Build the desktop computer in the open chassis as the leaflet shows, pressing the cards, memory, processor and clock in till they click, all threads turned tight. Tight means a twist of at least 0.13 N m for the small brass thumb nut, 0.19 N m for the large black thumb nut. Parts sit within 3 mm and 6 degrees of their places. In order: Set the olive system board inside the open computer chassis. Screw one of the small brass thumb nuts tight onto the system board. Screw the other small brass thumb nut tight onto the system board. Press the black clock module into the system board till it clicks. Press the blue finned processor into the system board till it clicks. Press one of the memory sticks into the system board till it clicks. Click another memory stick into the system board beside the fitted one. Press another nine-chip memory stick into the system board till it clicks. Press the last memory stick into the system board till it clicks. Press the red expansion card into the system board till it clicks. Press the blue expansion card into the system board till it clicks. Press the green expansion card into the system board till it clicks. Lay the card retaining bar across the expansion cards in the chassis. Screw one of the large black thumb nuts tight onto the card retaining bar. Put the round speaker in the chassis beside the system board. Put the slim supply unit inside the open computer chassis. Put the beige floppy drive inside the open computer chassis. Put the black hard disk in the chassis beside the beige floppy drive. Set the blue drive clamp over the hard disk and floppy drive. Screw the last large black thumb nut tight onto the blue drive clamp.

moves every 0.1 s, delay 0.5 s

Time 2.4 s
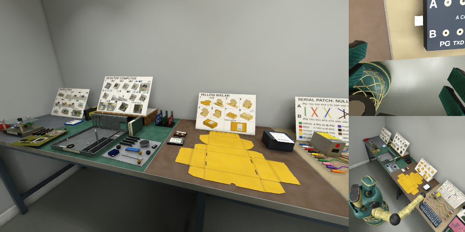C520 R660570319500600500581500441112e637492203 E537519

hold
R499499500
R499496500e500496500
R500492500e500492500
R500488500e500488500
R499485500e500484500
R499481500e500480500
R499477500e500479500
R499474500e499478500
R500475500e499478500
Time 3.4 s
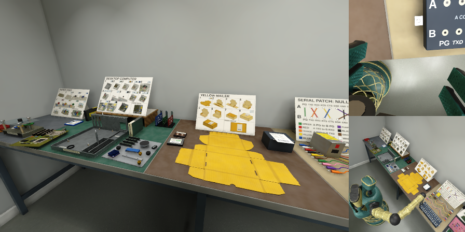C520 R660570319500600500581500441112e637492203 E537519

R500477501e499478500
R500479501e500479501
R499478500e500479500
R499479500e500479500
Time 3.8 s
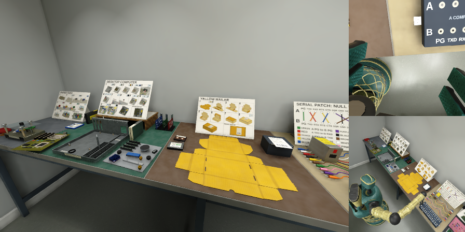C520 R660570319500600500581500441112e637492203 E537519

R499479500e500479500
R500479500e500479500
R500478500e500479500
R500479500e500479500
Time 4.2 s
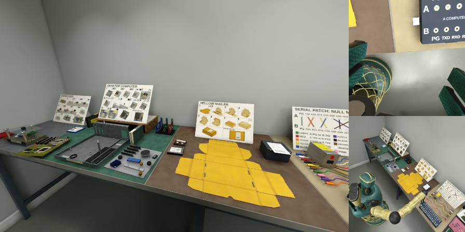C520 R660569319500600500581500441112e636491203 E537519

R499480500e500479500
R499479500e500479500
R499479500e500479500
R500478501e500479500
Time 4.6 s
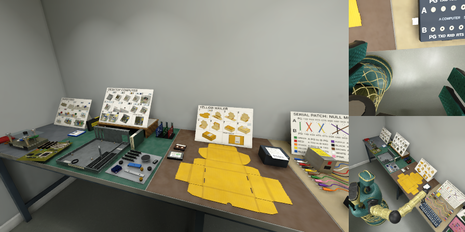C520 R660569319500600500581500441112e636491203 E537519

R500479501e500479501
R499478500e500479500
R499479500e500480500
R500480500e500480500
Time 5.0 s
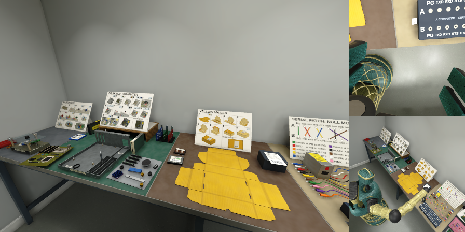C520 R660569319500600500581500441112e636491203 E537519

R500480500e500480500
R499479500e500480500
R499480500e500480500
R499480500e500480500
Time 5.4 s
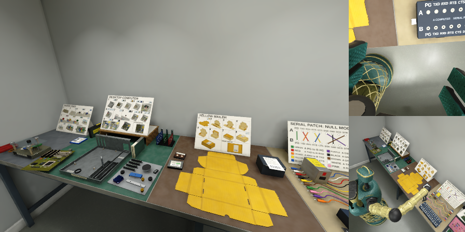C520 R660569319500600500581500441112e636491203 E537519

R500481500e500480500
R500480500e500480500
R499480500e500480500
R499479501e500480500
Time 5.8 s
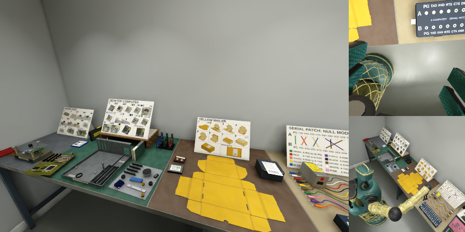C520 R660569319500600500581500441112e636491203 E537519

R499479501e500480500
R500480500e500480500
R500481500e500480500
R499482500e501481500
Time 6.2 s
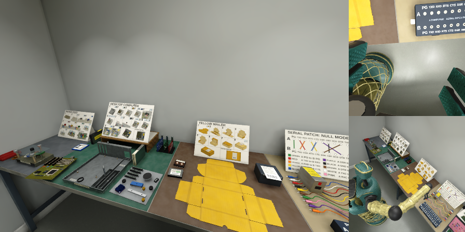C520 R660569319500600500581500441112e636491203 E537519

R499485500e502482500
R499489500e502485500
R500493500e501491500
R500497500
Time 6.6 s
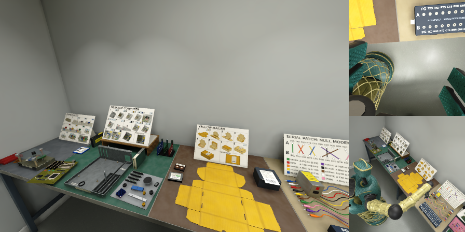C520 R660569319500600500581500441112e636491203 E537519

hold
hold
hold
B499500502
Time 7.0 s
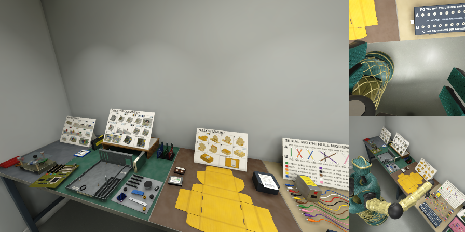C520 R660571319500600500581500441112e637492203 E537519

B495500508
B489500519
B483500530
R496498501 B477499539
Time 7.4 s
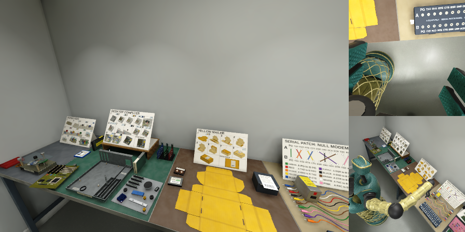C520 R660571319500600500581500441112e637492203 E537519

B471499548
R498499501 B467498556
R499499500 B463498564
R498499501 B459497569
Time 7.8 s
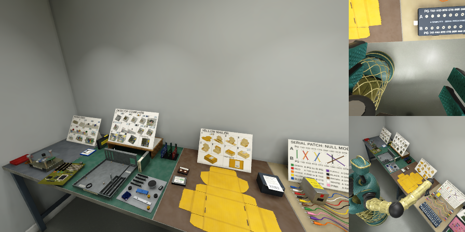C520 R660571319500600500581500441112e637492202 E537519

B456497573
B454497576
B453497578
B452496579
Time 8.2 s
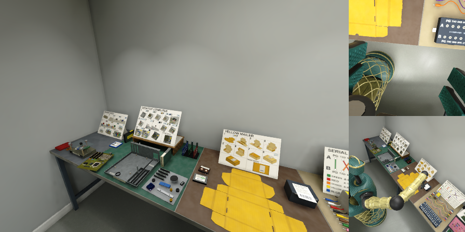C520 R659571320500600500581500441112e637492201 E537519

B453496578
B455497575
B457497571
B460497567
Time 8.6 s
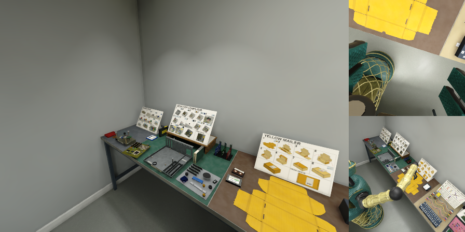C520 R659571320500600500581500441112e638492201 E537519

B463498560
B468498552
R501500499 B473498545
B479499536
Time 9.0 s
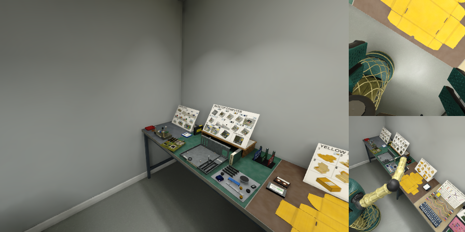C520 R659571320500600500581500441112e638492201 E537519

B485499525
R501500499 B490499516
R501500498
B504499503
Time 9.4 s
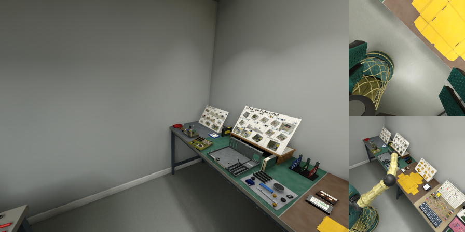C520 R659570320500600500581500441112e637492202 E537519

B511499506
B517500510
B524500514
B530500516
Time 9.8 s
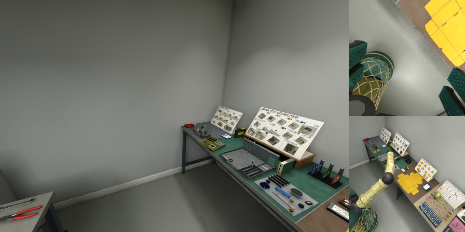C520 R659571320500600500581500441112e637492203 E537519

B536500519
B542501522
R500501503 B547501524
B552501524
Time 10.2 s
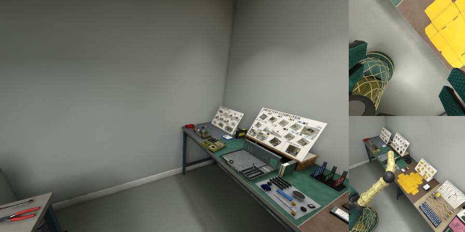C520 R660571319500600500581500441112e636492201 E537519

B556501526
B560502528
R500500501 B563502529
B565502529
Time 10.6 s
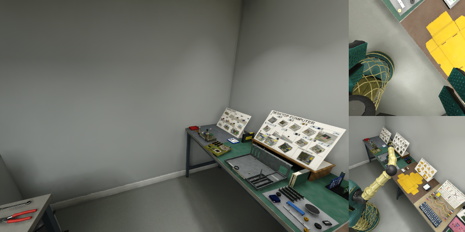C520 R660570319500600500581500441112e635492200 E537519

B567502530
B568502530
B568502529
B568502529
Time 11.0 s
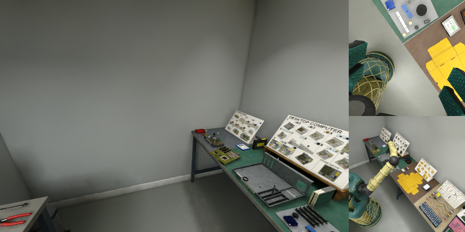C520 R659570320500600500581500441112e634492199 E537519

B567502528
B565502527
B562502526
B559502525
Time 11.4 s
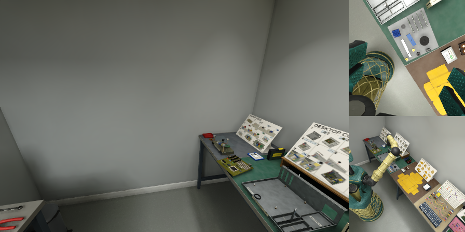C520 R659571320500600500581500441112e634492199 E537519

B556502523
B551502520
B546501518
R499499498 B541501515
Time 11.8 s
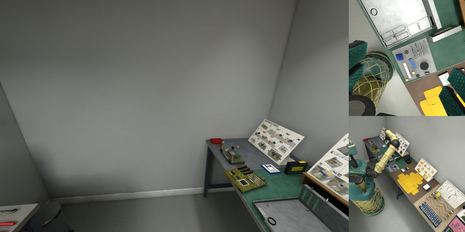C520 R659571320500600500581500441112e634492199 E537519

R499498497 B535501514
B529501512
B523501509
B516501505
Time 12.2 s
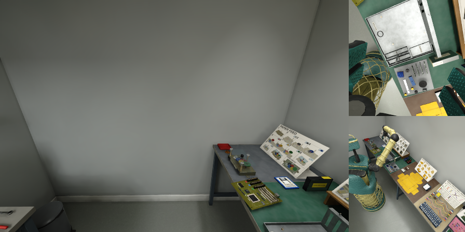C520 R659571320500600500581500441112e635492200 E537519

B509501503
hold
hold
hold
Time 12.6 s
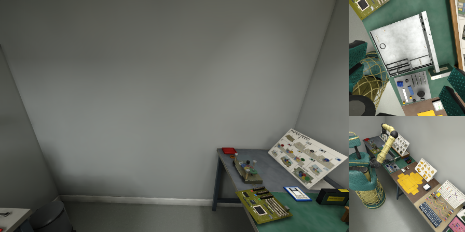C520 R660571319500600500581500441112e635492201 E537519

hold
hold
hold
hold
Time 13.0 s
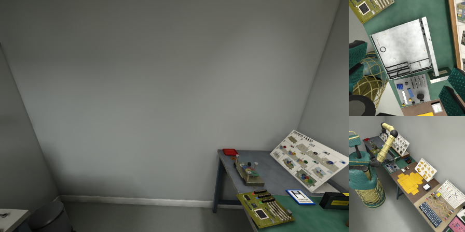C520 R660571319500600500581500441112e636492203 E537519

R498503503500501500460 B500500500
R497507508500502500460
R495514515500504500460
R493521522500506500460
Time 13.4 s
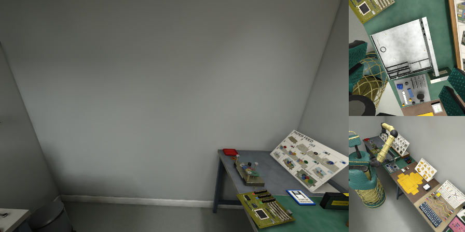C520 R660571319500600500581500441112e636492203 E537519

R490529529500508500482
R488535535500509500500e498507540
R487539540500510500500e498510545
R487542542501511500500e496512548
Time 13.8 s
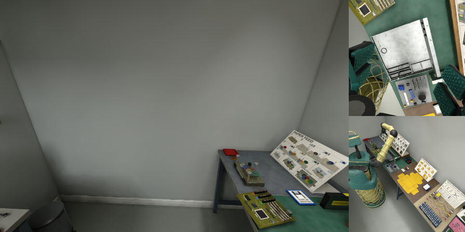C520 R659573322500600500579500439086e636492205 E537519

R486543543501512499500e494513550
R486542542501512499500e492516550
R486542543501512500500e491519550
R486543543501512500500e491522550
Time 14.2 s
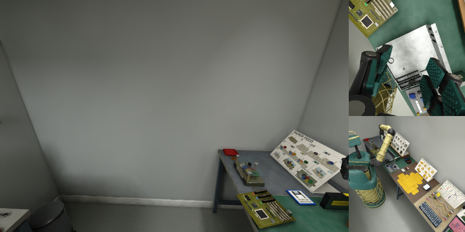C520 R655586335500600499571500430055e635493219 E537519

R487543543501512500500e490524549
R486543543501512500500e489527549
R486542543501512499500e488530547
R486542542501511499500
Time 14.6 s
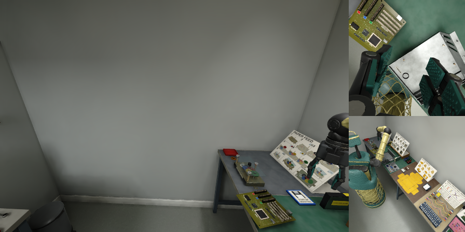C520 R648605353500600499558499418055e632499241 E537519

R487543542501511500500
R487543542501512500500
R489545536501510499500
R491544528501508499500e490537531
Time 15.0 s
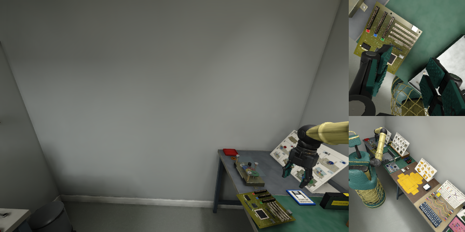C520 R642624372500600499542499409055e627510263 E537519

R494539518501505500500e496532521
R498533509501502500500e499524513
R500523503e501515507
R500513500
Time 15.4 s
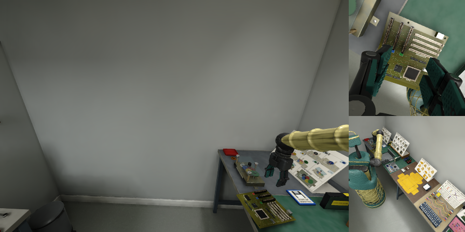C520 R636643389500600499526499403055e620526283 E537519

R500504500
hold
R500500500
hold
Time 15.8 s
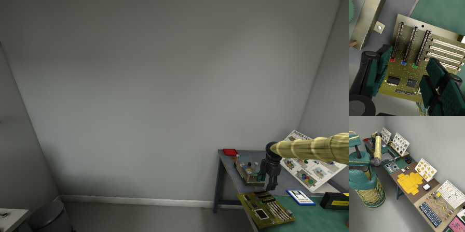C520 R634659396500600499520499402055e617540293 E537519

E498501
E482506
E454516
E420528
E392537
E376543
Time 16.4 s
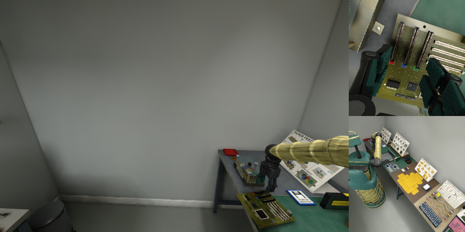C520 R634662396500600500520500402055e617542294 E537519

E377542
E394537
E426526
hold
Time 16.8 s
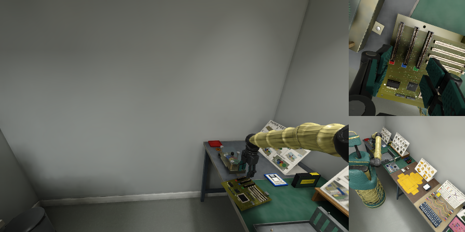C523 R605660415500600500535500407055e605540312 E528522

hold
hold
hold
hold
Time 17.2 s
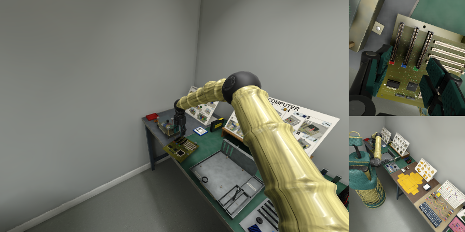C533 R495655442500600500577500436055e546536353 E498532

hold
hold
R500505499500501500462
R501512499
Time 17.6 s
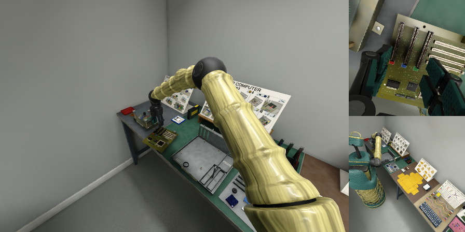C536 R465654440500600500585500448055e528534358 E490535

R502521499
R502526499
R501524499
R501519499
R500515500
R500515500
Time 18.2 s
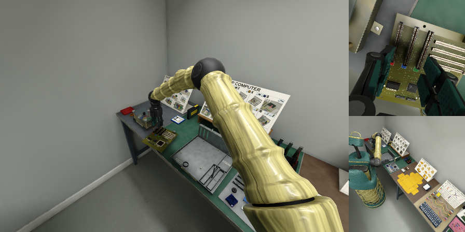C536 R464656440500600500585500447037e527535359 E490535

R500514500e500510503
R500511500e501509503
R500505499
hold
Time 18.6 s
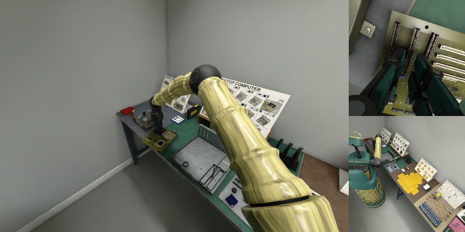C536 R465666439500600500585500447017e526541360 E490535

hold
R500500500500500500483
hold
hold
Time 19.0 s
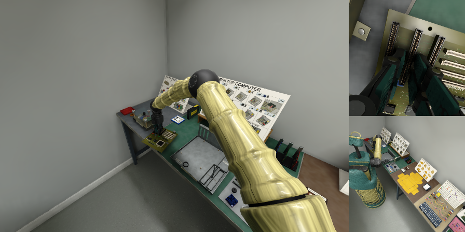C536 R465672440500600500585500447017e526546361 E490535

hold
hold
hold
R499495500
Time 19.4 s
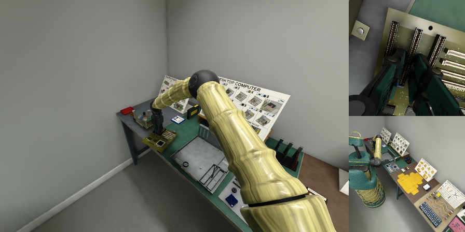C536 R465673439500600500585500447017e526546361 E490535

R499489499
R500480499
R501473499
R506466497
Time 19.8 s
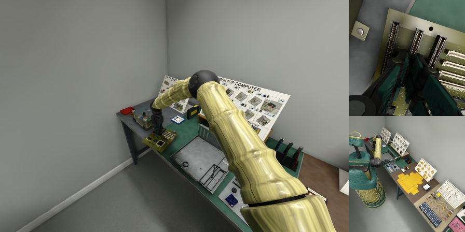C536 R465673439500600500585500447008e526546361 E490535

R513463493500501499500e515469492
R526461486500503500500
R538460480499504500500
R545460477499505500500
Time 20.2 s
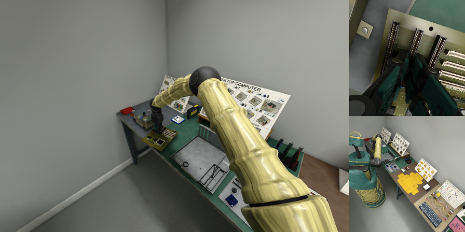C536 R465667439500600500585500447008e526542360 E490535

R546461476499505499500
R549466474499505499500e539460478
R552473472498505499500e542465478
R556483471498505499500e541471479
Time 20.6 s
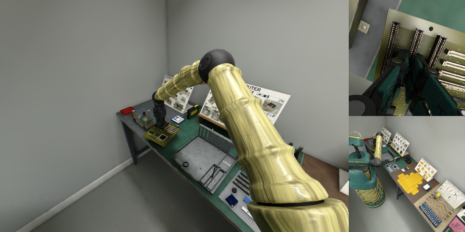C536 R474652435500600501583501445008e533528357 E490535

R557491470499505499500
R557497470499505500500
R557501470499505499500
R553515472499504499500e530493488
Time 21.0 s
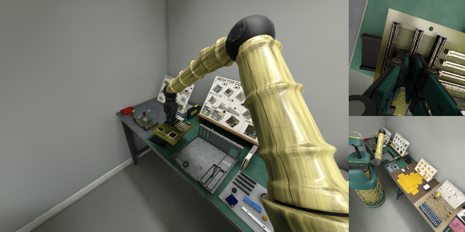C536 R494636425500600502579501439008e549508348 E490535

R544530477499504499500e523505499
R528545487
R511552495
R502548498
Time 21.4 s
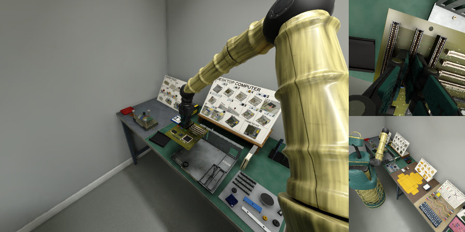C536 R519633412499600501574501433008e567496338 E490535

R500537499
R500523498e496517513
R500513499e500511508
R499505500e500506504
